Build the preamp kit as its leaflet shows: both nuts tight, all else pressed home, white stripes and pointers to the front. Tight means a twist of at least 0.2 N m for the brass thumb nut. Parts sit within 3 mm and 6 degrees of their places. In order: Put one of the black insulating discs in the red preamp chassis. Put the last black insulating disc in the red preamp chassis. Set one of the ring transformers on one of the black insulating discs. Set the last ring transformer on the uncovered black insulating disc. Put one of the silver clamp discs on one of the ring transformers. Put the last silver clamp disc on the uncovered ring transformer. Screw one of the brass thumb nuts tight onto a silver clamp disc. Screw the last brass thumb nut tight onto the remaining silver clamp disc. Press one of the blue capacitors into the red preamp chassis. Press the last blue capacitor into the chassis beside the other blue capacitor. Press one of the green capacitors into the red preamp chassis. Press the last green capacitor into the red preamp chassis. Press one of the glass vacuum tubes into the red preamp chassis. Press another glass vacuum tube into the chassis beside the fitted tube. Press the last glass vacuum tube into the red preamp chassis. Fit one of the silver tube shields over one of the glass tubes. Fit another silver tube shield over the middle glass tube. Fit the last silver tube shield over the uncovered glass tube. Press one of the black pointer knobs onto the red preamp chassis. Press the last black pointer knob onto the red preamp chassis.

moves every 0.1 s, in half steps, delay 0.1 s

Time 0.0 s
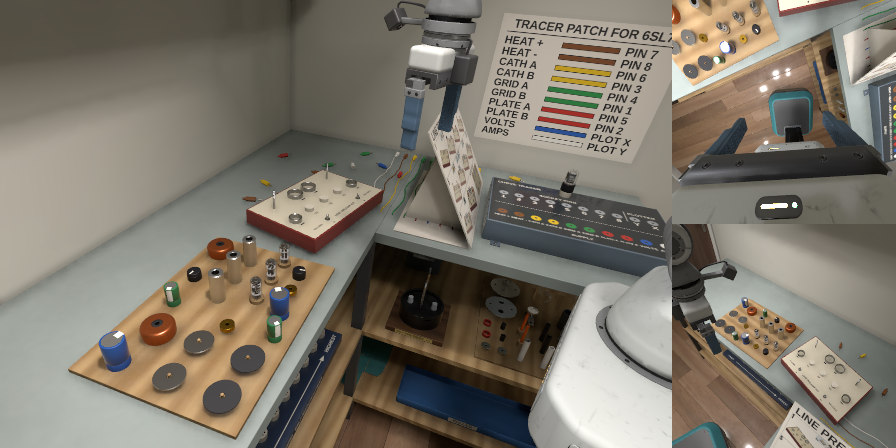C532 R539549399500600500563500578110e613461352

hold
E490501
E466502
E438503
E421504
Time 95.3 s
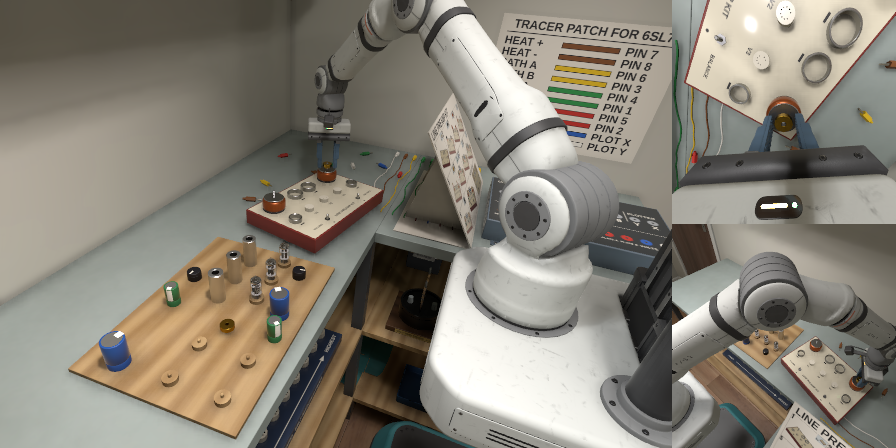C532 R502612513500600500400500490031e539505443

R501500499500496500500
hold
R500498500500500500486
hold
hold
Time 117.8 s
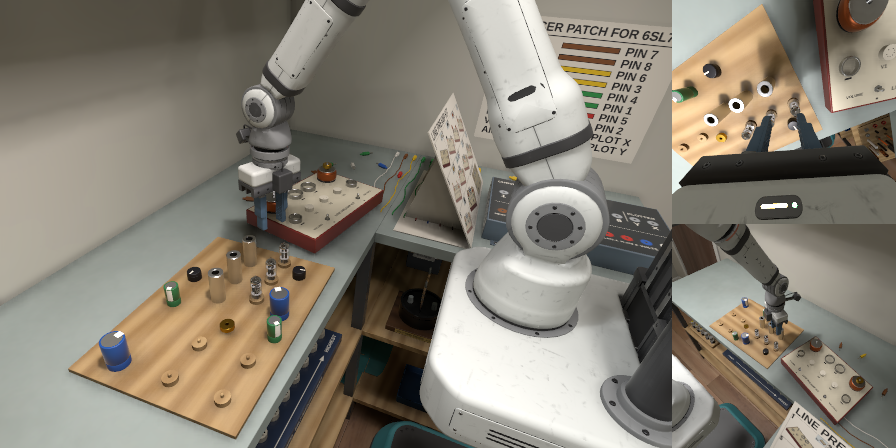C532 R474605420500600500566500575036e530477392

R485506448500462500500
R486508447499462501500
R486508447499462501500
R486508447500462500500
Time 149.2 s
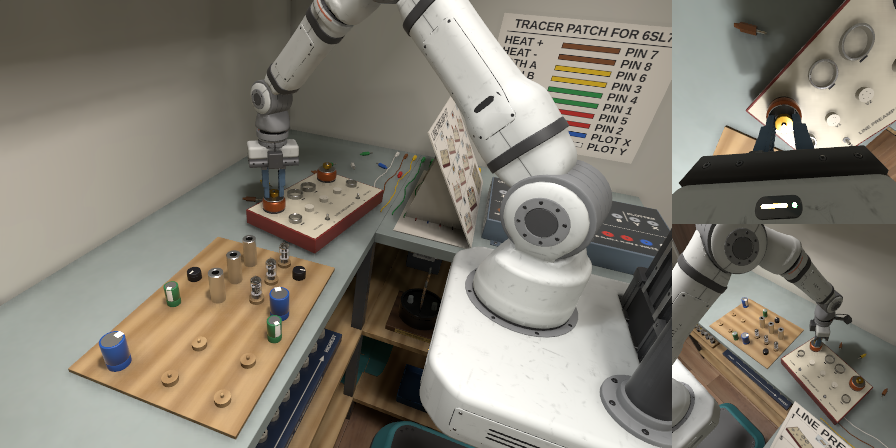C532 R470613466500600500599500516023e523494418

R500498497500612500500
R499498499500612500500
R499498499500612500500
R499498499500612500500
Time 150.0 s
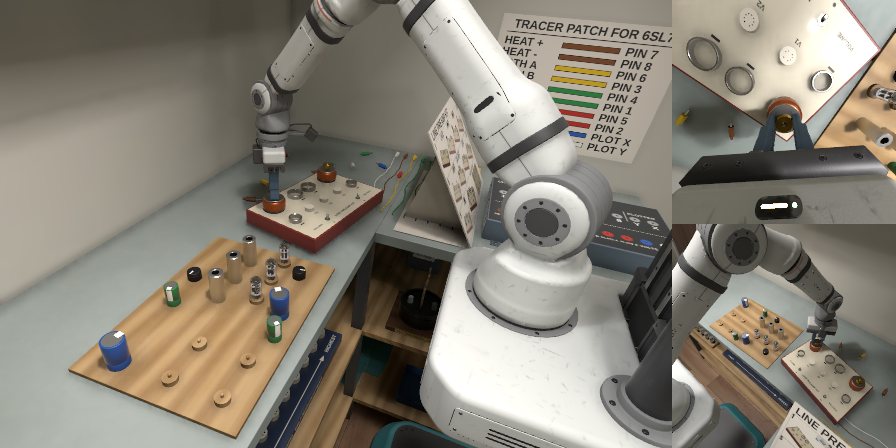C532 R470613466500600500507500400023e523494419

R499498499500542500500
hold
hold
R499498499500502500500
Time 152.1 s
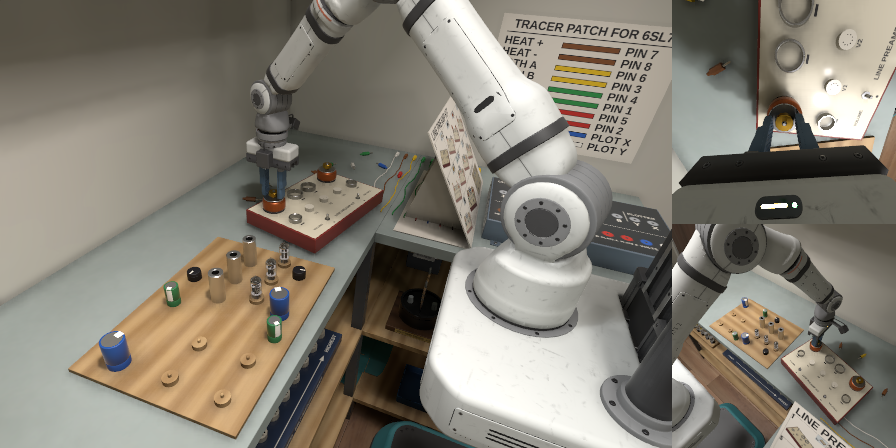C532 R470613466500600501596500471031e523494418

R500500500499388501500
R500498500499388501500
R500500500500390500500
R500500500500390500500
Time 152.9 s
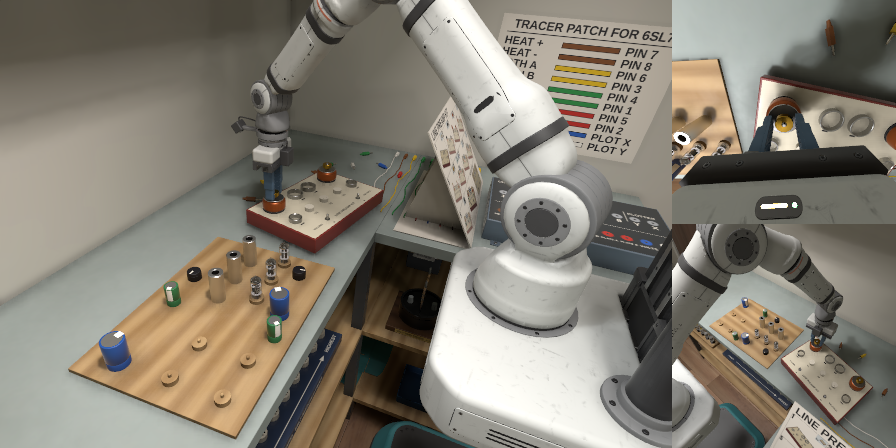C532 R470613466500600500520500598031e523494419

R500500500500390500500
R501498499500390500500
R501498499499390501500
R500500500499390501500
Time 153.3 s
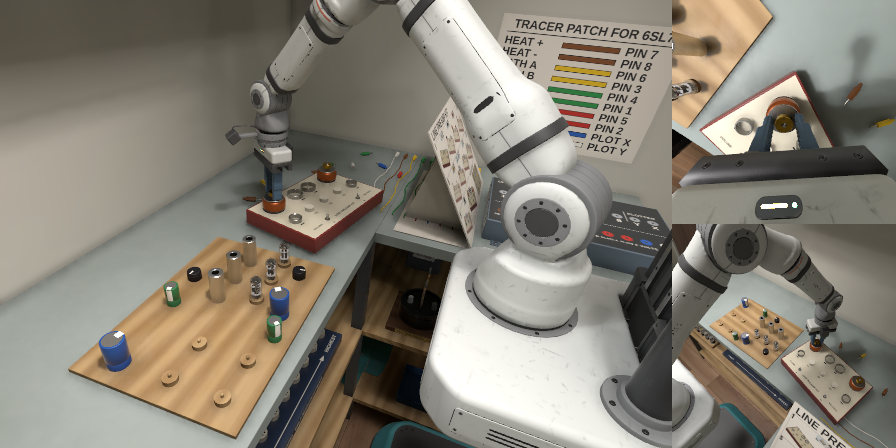C532 R470613466500600500440500580031e523494418

R500500500500388500500
R500500500500388500500
R500500500500390500500
R501500501500396500500
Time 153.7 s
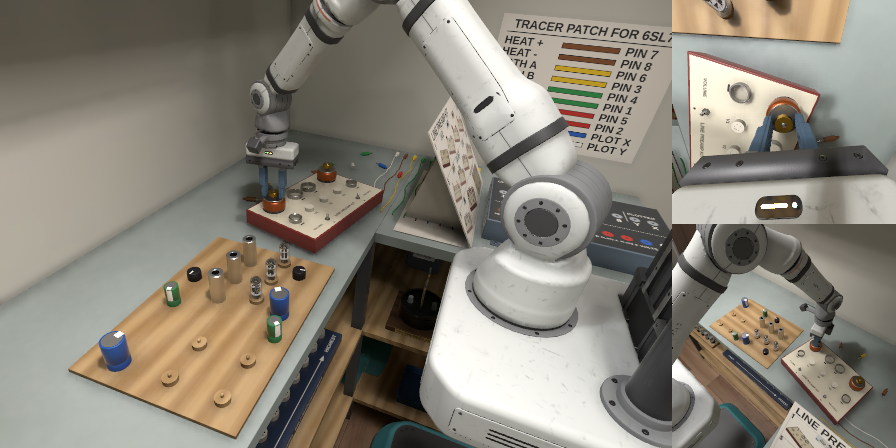C532 R470613466500600500400500509031e523494419

R500500500499426501500
R500498500499462501500
R500498500501486501500
hold
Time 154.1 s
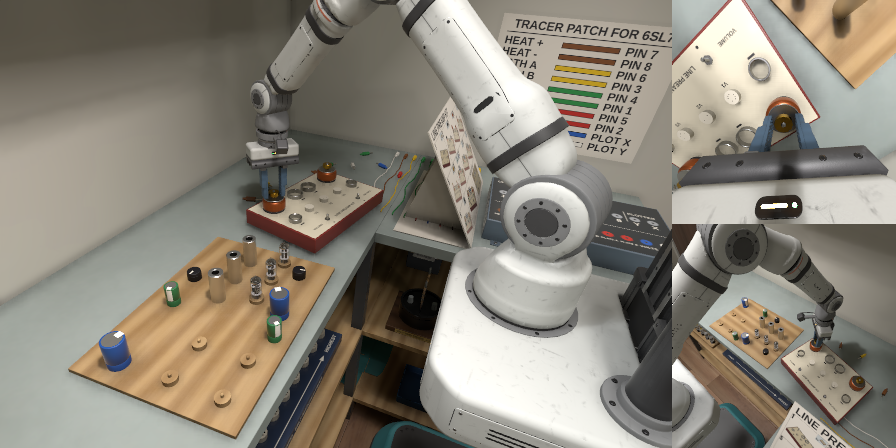C532 R470613466500600499410500455031e523494419

R501500499500500500500
R500500500499500499469
R500500500
hold
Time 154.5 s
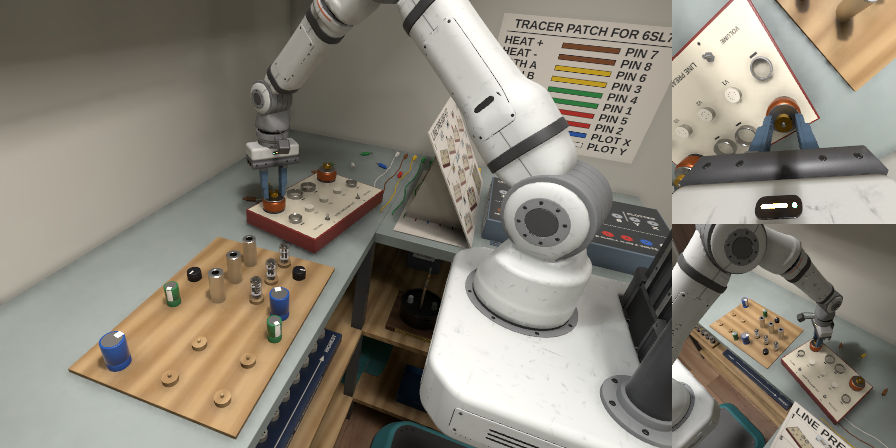C532 R470613466500600500411500454031e523494419

hold
hold
hold
R499500499501508501500
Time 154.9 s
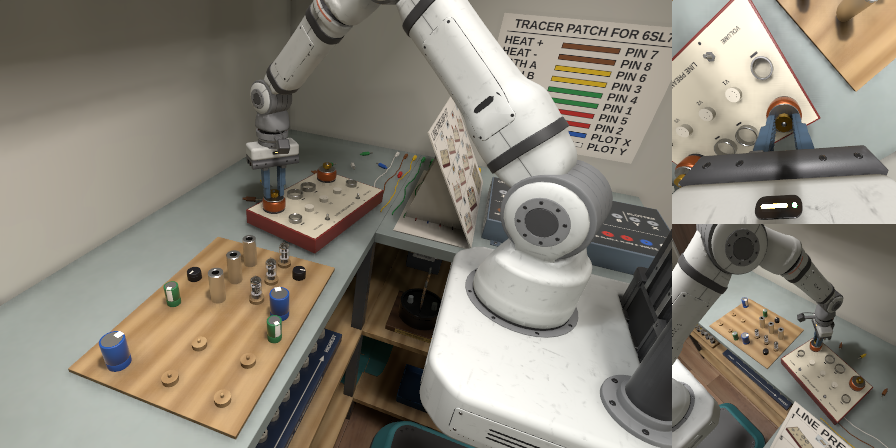C532 R470613466500600500411500454023e523494419

R499500499501544501500
R499500499500582500500
R499500499500602500500
R499500499500606500500
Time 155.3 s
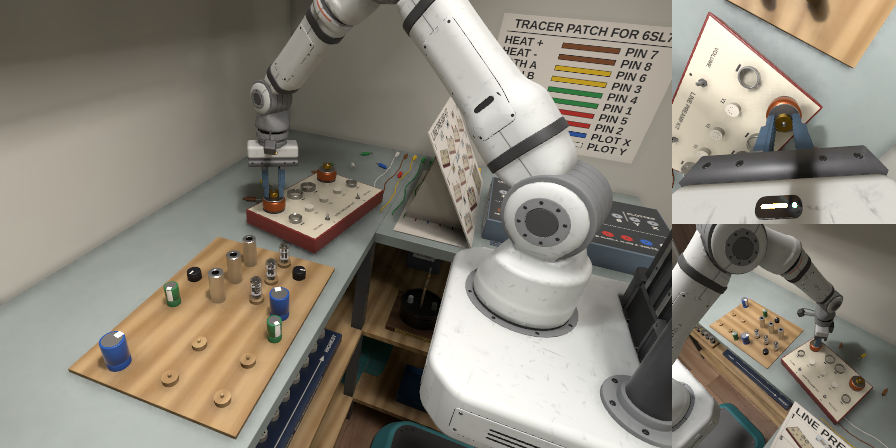C532 R470613466500600500400500493023e523494419

R499500499500606500500
R499500499500606500500
R499500499500606500500
R499500499500606500500
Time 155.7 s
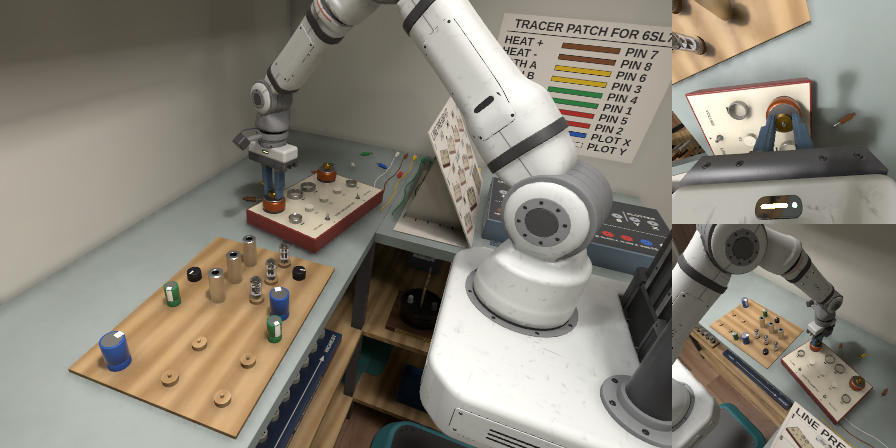C532 R470613466500600500425500566023e523494419

R500500500500606500500
R500500500500606500500
R500500500500606500500
R500500497501606499500
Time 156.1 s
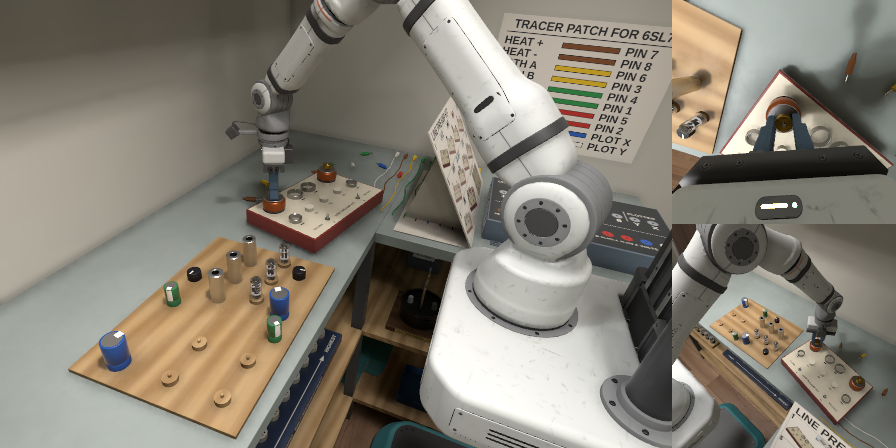C532 R470613466500600500494500600023e523494419

R500500497501606499500
R500500497500606500500
R500500497500604500500
R500500497500604500500
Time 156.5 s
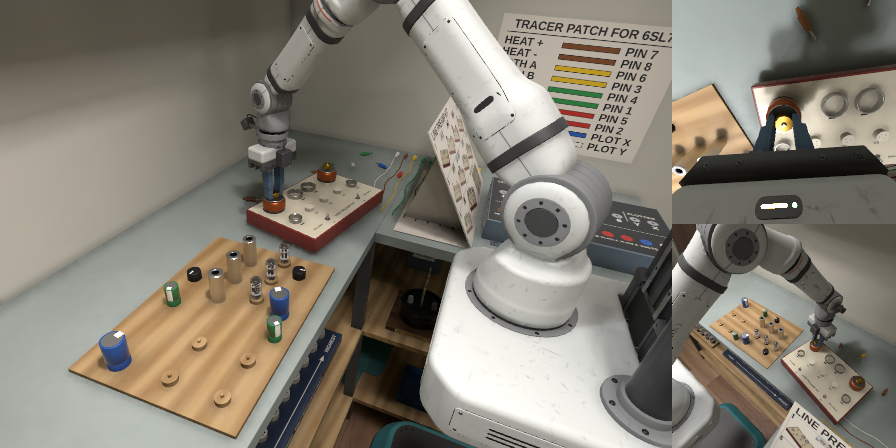C532 R470613466500600500567500574023e523494418

R500500497500606500500
R500500497500606500500
R500500497500604500500
R500500497500606500500
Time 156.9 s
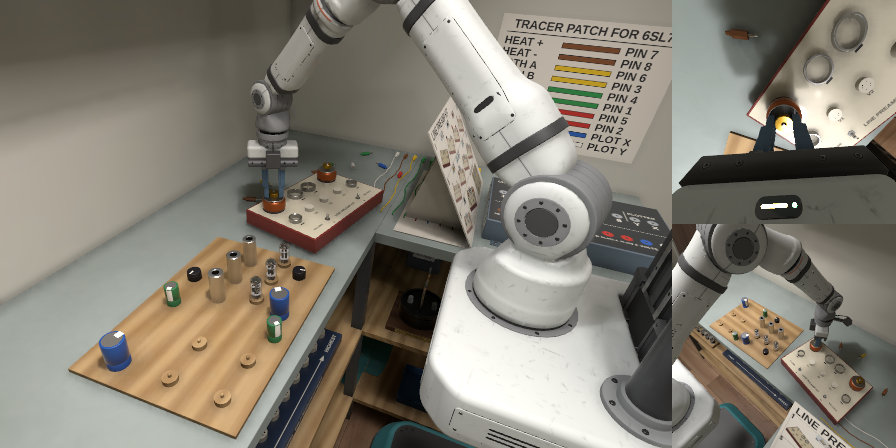C532 R470613466500600500600500505023e523494419

R500500497500606500500
R499500499500606500500
R500500500500608500500
R500500500500602500500
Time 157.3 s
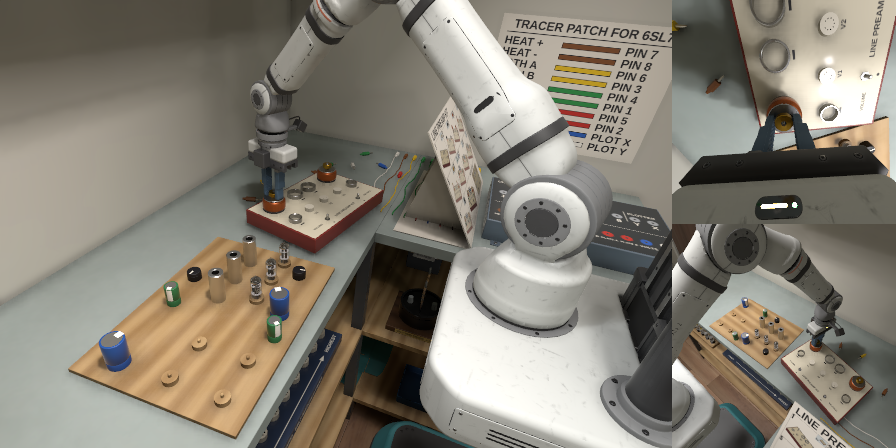C532 R470613466500600500575500433026e523494418

R500500500500572500500
R501500499500538500500
R503500500500516500500
hold
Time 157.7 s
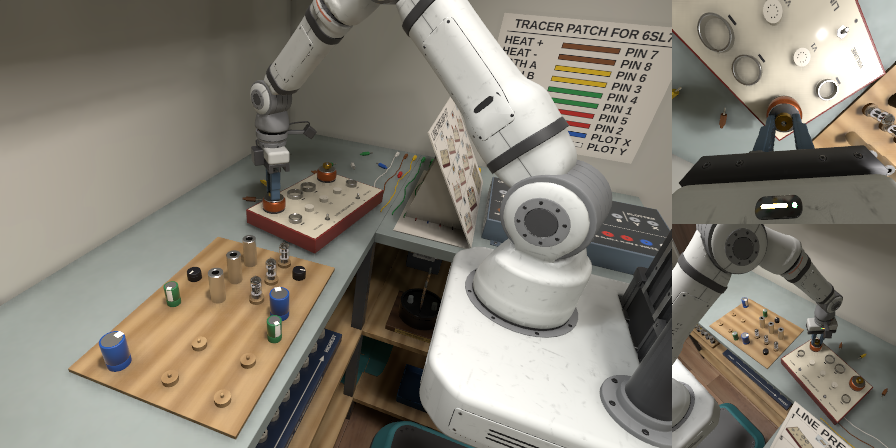C532 R470613466500600500538500408024e523494419

hold
R501500499500530500500
R501500499500554500500
R501500499499542499500
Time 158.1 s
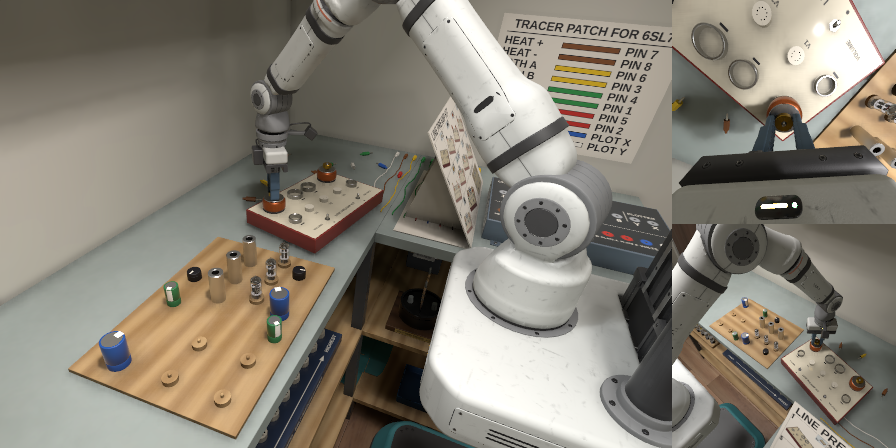C532 R470613466500600500524500403025e523494418

hold
R501500499500504500500
hold
hold
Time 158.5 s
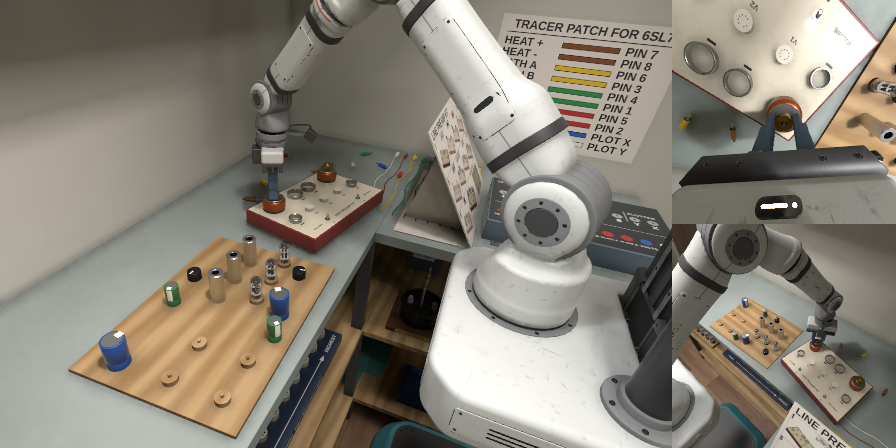C532 R470613466500600500512500401025e523494419

R501498499500500500511
hold
hold
hold
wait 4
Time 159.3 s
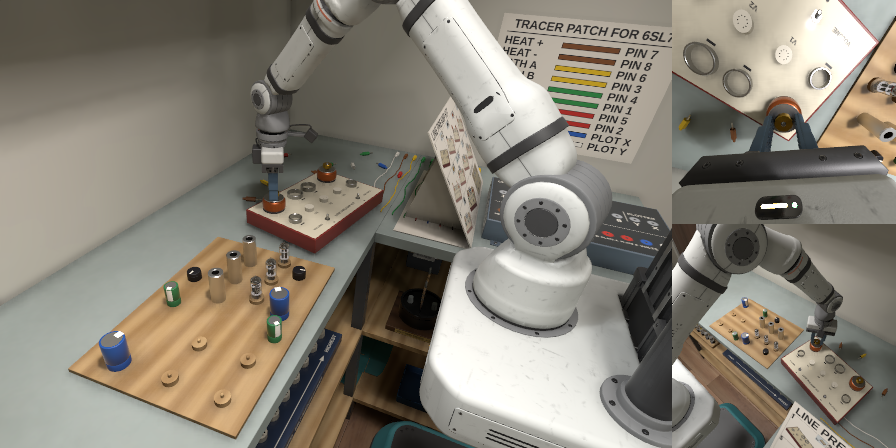C532 R470613466500600500512500401035e523494419

hold
hold
R500482500
R501464499500500500509
R503460484500498500500
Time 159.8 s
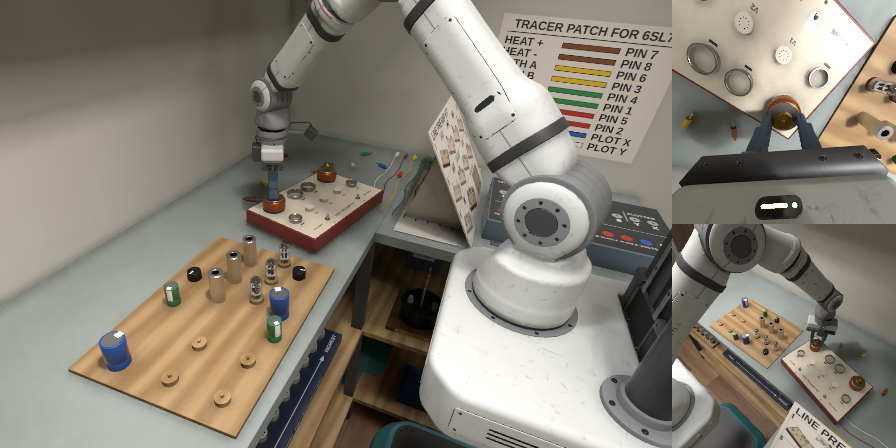C532 R470610466500600500512500401036e523493418

R506470470500492500500
R505482462500482500500
R506488460500474500500
R508494461500466500500
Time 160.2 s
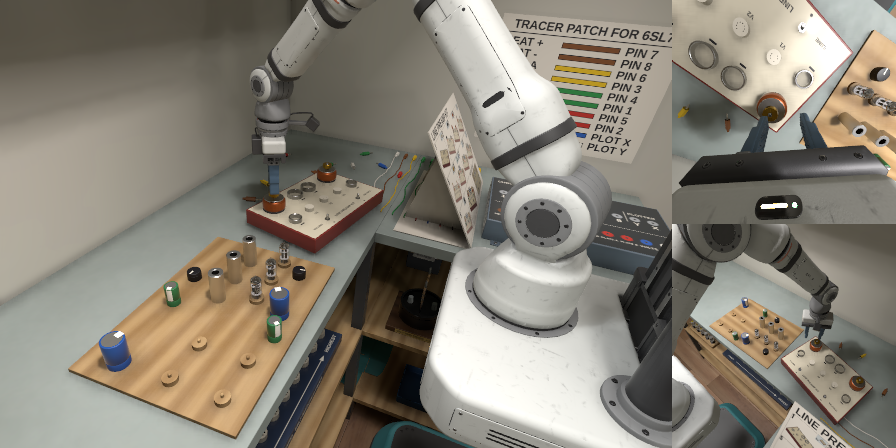C532 R471605460500600500521500402045e526488413

R507496463500464500500
R505498464499464499500
R505498464499464499500
R507498466500462500500
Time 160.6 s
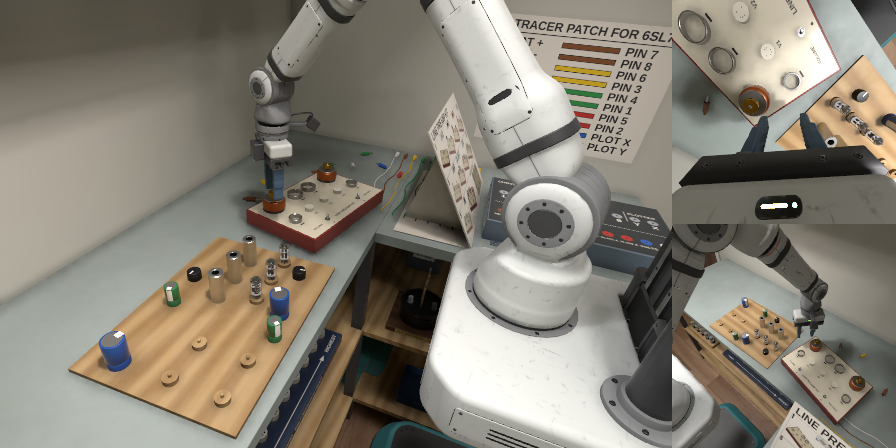C532 R472604452500600500546500411045e527484409

R507498466500462500500
R505498464500464500500
R505500464500464500500
R507500466500464500500
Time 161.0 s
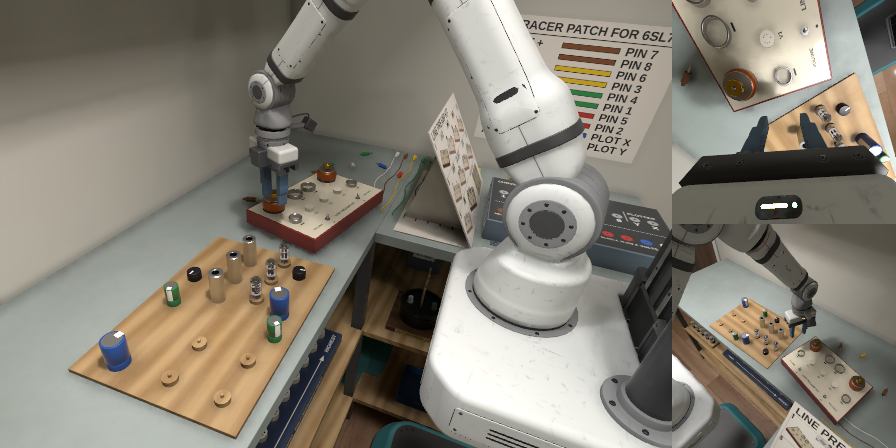C532 R473604444500600500569500428045e528482405

R507498466500464500500
R507500466499462499500
R505500464499462499500
R505500464499464501500
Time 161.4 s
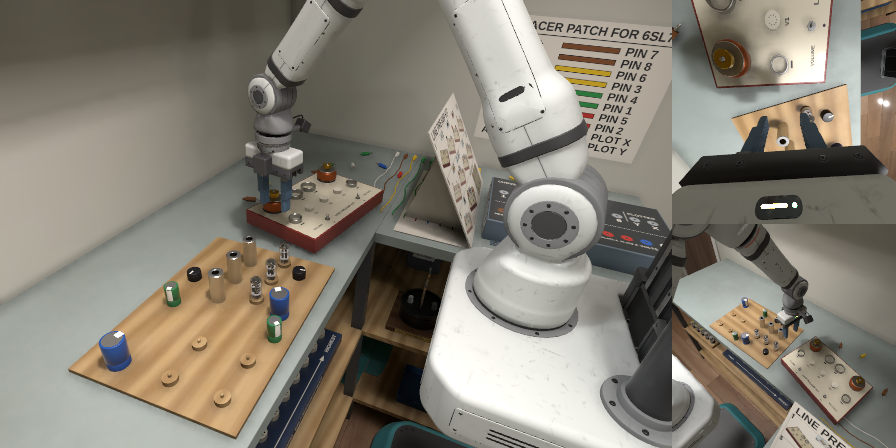C532 R475604436500600500587500450045e529479401

R505500464499464501500
R507502466500464500500
R507502466500464500500
R505500464500464500500
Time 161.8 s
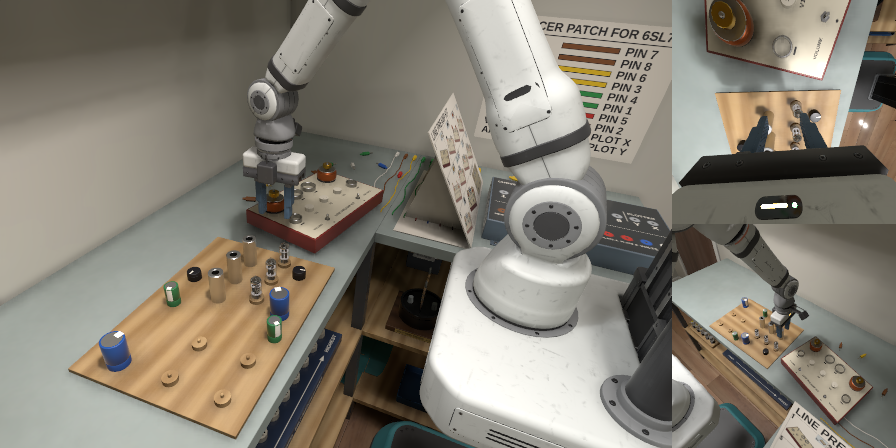C532 R476604429500600500597500476045e530478397

R507502463499464499500
R505502464499462499500
R507502466500462500500
R507502466500464500500
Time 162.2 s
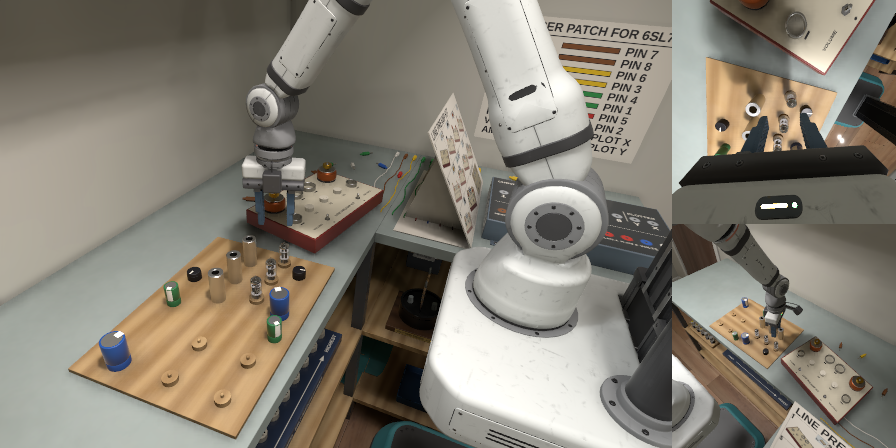C532 R477605421500600500600500504045e531476393

R507502466500464500500
R505504464500464500500
R505504464500464500500
R505502464499464501500
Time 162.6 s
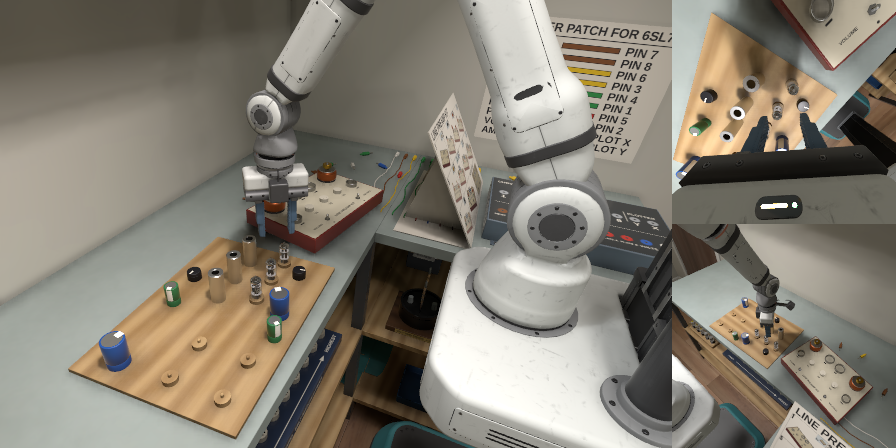C532 R478606413500600500595500531045e532475390

R507502466499464501500
R508504464499462499500
R505504464500462500500
R505504464500464500500
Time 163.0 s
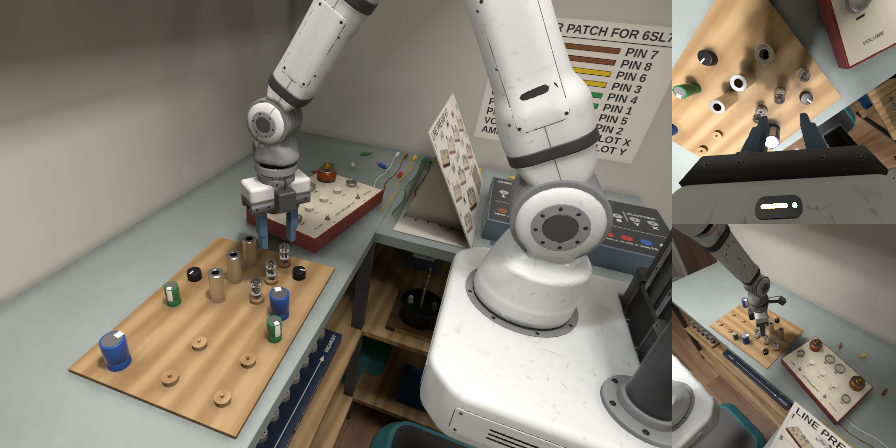C532 R479606405500600500583500556045e532474386

R507504466500464500500
R507506466500464500500
R507506466500464500500
R505506464500464500500
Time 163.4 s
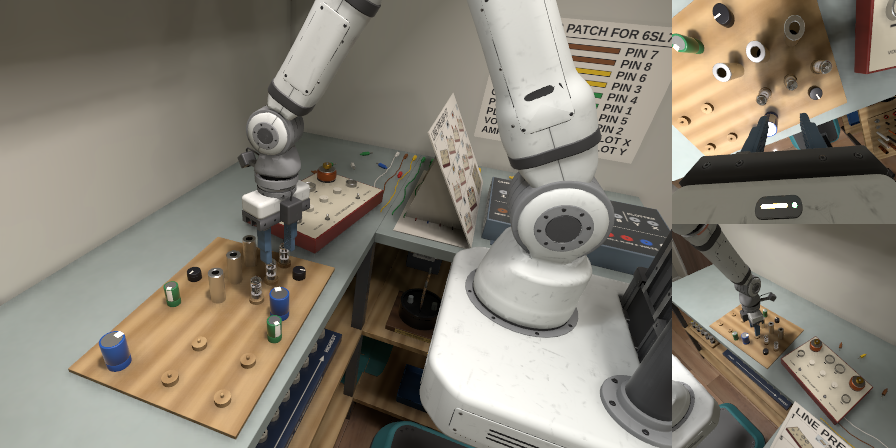C532 R481608398500600500564500577045e532473383

R505508464499464499500
R505510464499464499500
R505510464500466500500
R507514466500474500500
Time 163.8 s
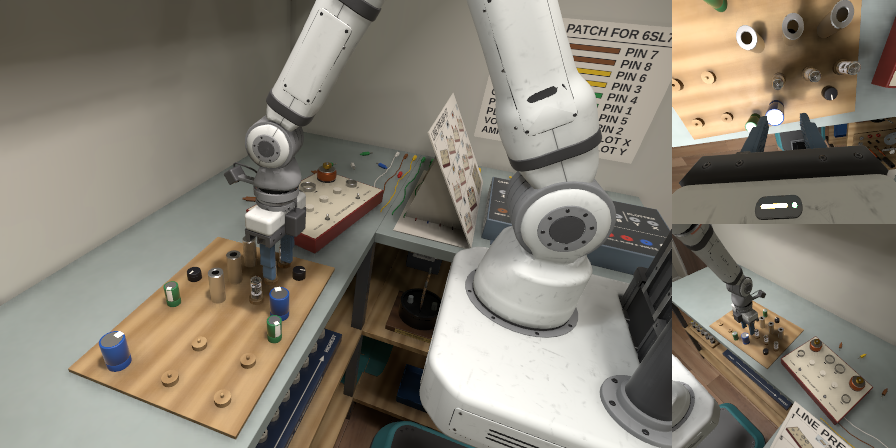C532 R482609390500600500541500591045e532473379

R507520468500484500500
R503514481
R500504494499498501500
hold
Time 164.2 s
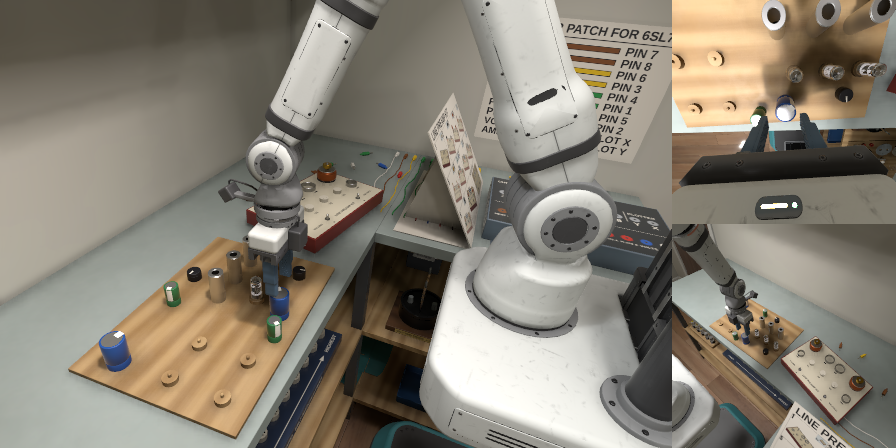C532 R482612384500600500531500595045e530474376

R501500501
R500502500
R500514503
R499530504
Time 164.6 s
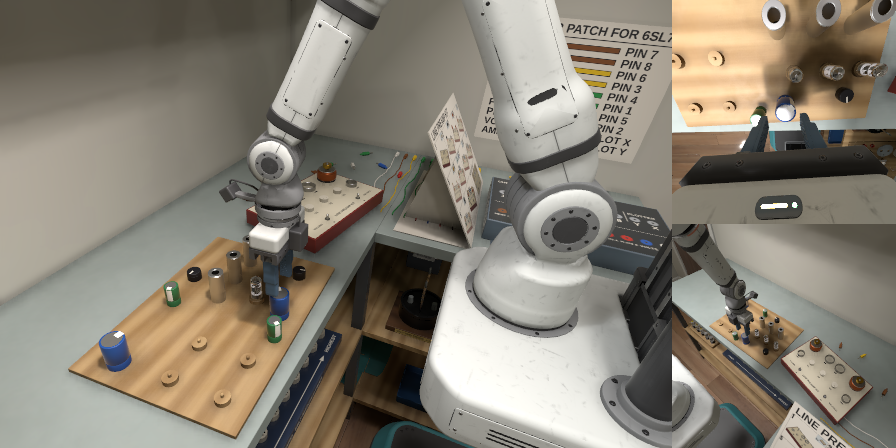C532 R482613385499600500531500595045e530474377

R499542504
R500542503
R501534501
R500522500
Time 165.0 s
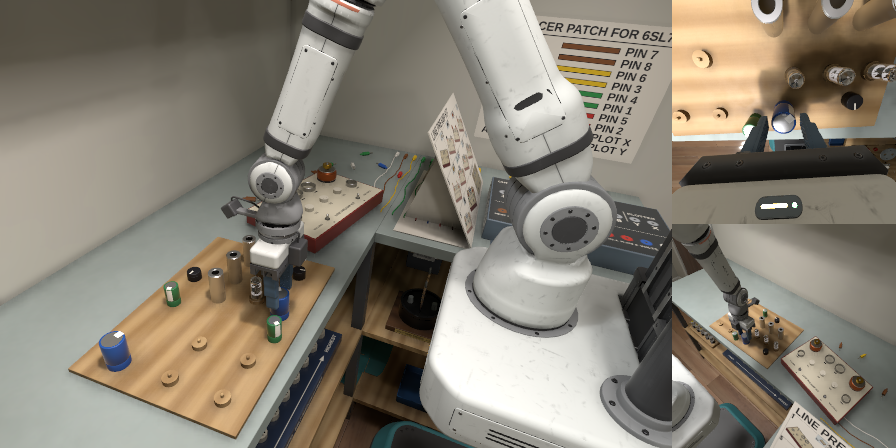C532 R482622386500600500531500595045e523478378

R500510500
hold
R500500500
R500500500500500500482
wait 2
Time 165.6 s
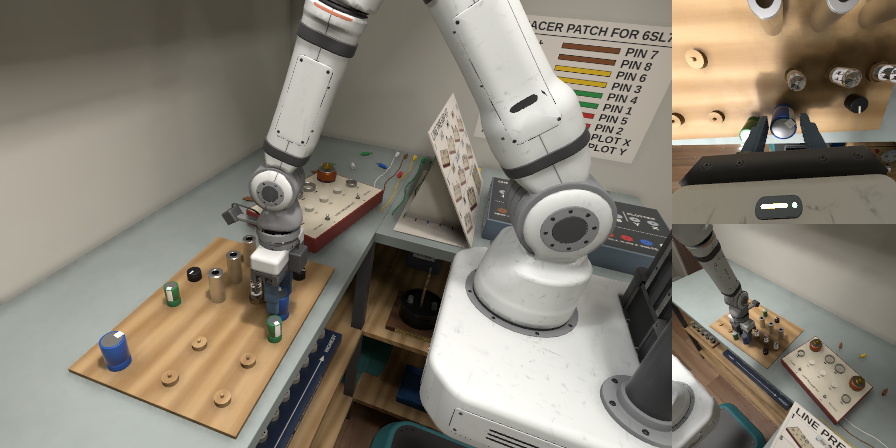C532 R482624386500600500531500595045e520480379

hold
hold
hold
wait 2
R502474504500500500490
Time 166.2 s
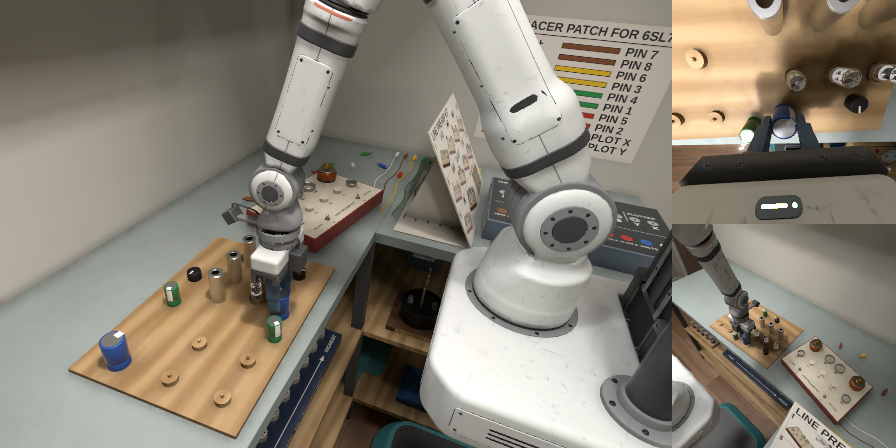C532 R482624386500600500531500595034e520480379

R505452512500504500500
R510448528500516500500
R512458543500528500500
R511468550501534499500
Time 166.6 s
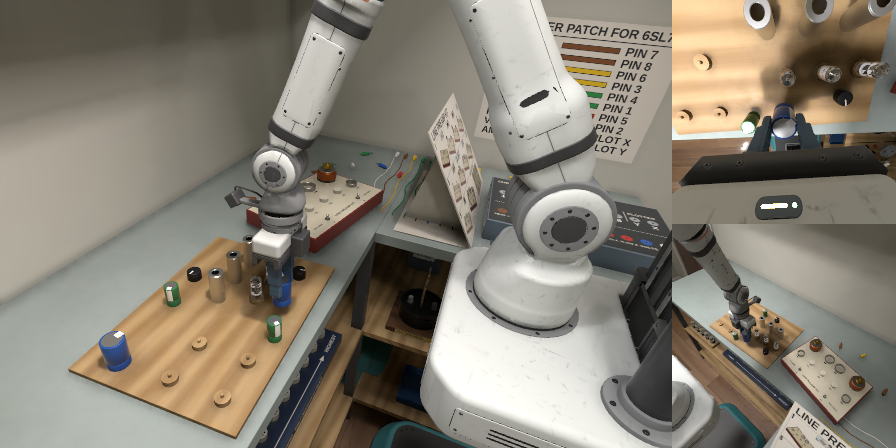C532 R483616389499600500536500593034e527476379

R514474550501536499500
R513480552500538500500
R511482553500540500500
R510484555500538500500
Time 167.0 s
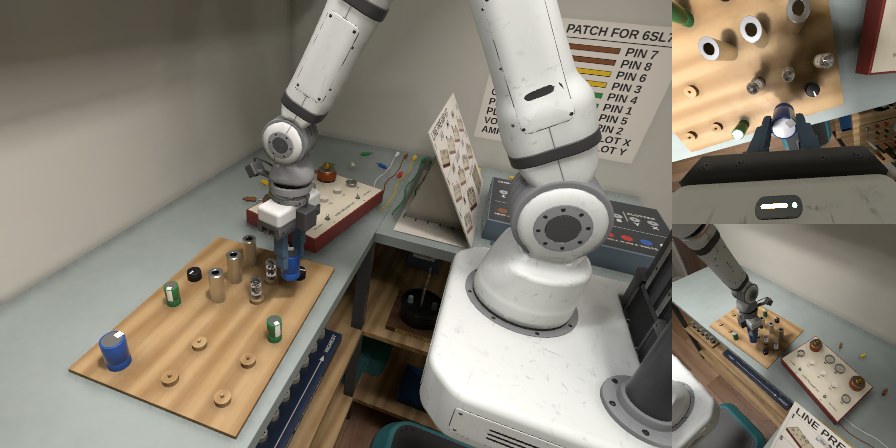C532 R486610400500600500560500580034e533473384

R510484555501538499500
R510486555501538499500
R510488555500538500500
R509490556500538500500
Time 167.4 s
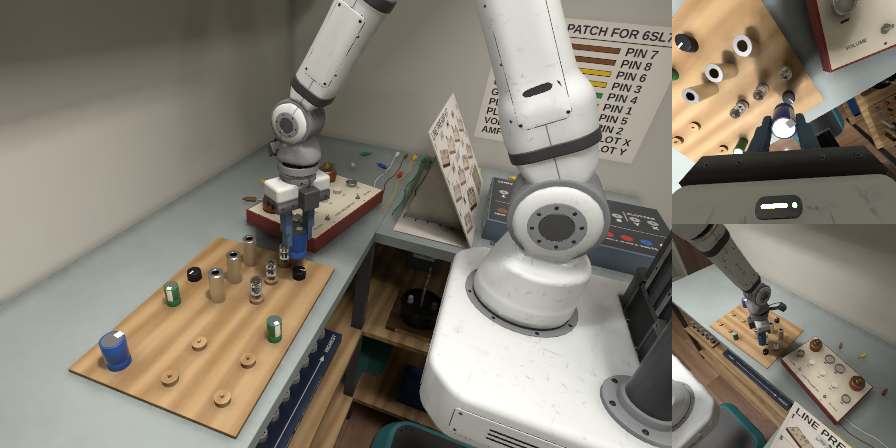C532 R489607412500600500580500560034e537472389

R507490558500538500500
R509492556501538499500
R506492556503538500500
R506494556501538501500
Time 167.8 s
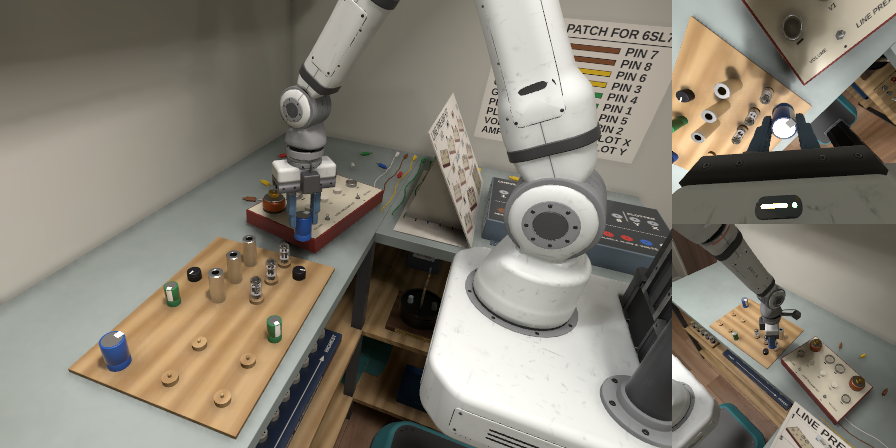C532 R490605424500600499594500534034e539472394

R506494556500538500500
R504494558500538500500
R502494558501538499500
R503494556501538499500
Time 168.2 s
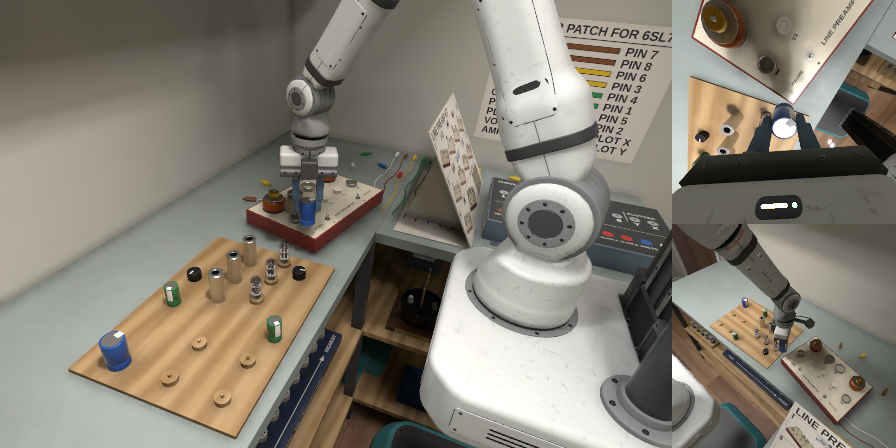C532 R492603437500600500600500506034e539474399

R503496556500538500500
R503496559500538500500
R502498558500538500500
R500498557501538501500
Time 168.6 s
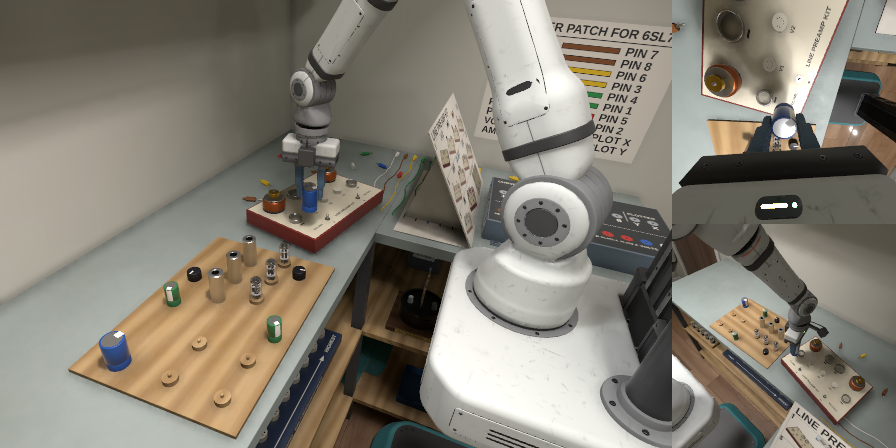C532 R492602449500600499597500477034e539476406

R499498558503538500500
R500498559501538499500
R499500558500538500500
R497502557500538500500
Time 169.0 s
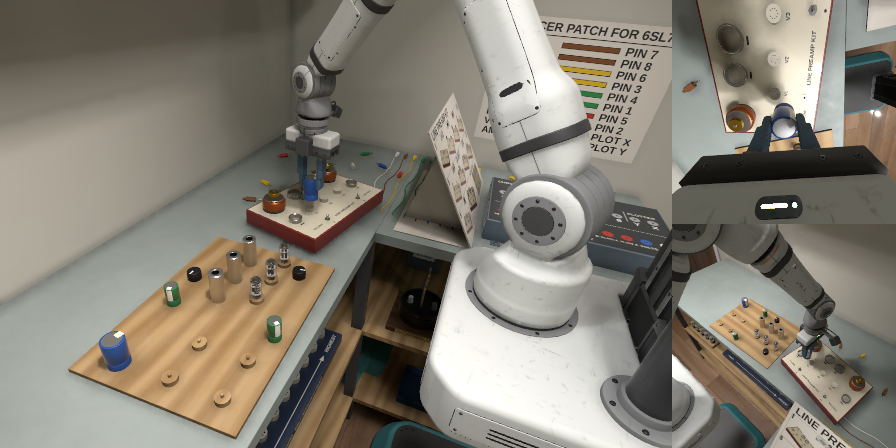C532 R493602462500600500587500450034e538480412

R496502558500538500500
R495502560501538501500
R496504558501538501500
R494504557501538499500
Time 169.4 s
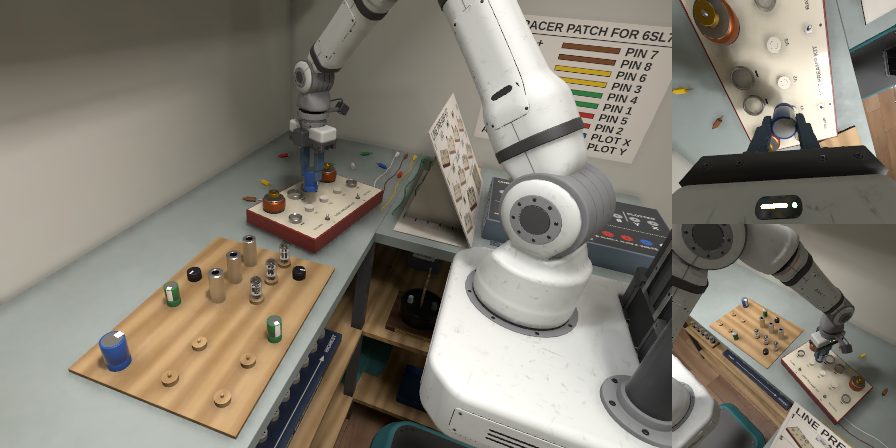C532 R492603475500600500568500427034e537485419

R493506558501538499500
R493510558500536500500
R493514556501534501500
R492520547501526501500
